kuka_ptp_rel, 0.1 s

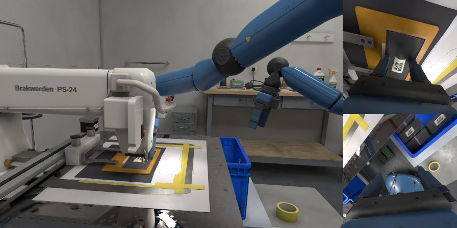R joints -24 8 112 4 -107 -168, 469 -22 903, 18 16 -97, 25 -96 -11, 94. L joints 12 51 27 -12 -82 127, 647 385 822, -12 19 -97, -69 -72 -6, 55. Torso joints 682. Camera -44 810 1118, 77 -61 -19, -62 -78 2

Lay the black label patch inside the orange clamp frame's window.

L: PTP_REL {A1 -0.09, A2 -0.31, A3 1.23, A4 0.03, A5 -0.93, A6 -0.11}
L: GRIP(56.4)
